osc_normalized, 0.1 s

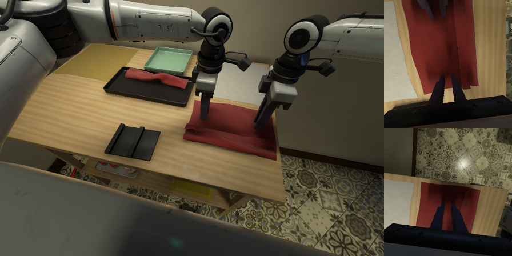R 487 -122 34, -9 0 -100, -100 -1 9, 20. L 483 61 34, -9 0 -100, -100 -1 9, 20. Base. Head 14 54. Camera 141 18 423, 56 14 -81, 25 -97 0

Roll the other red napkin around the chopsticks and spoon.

[0.000, 0.000, 0.051, 0.012, -0.036, 0.005, 0.69, 0.003, 0.003, 0.051, -0.001, -0.041, 0.000, 0.68, 0.000, 0.000, 0.000, 0.000, 0.000]
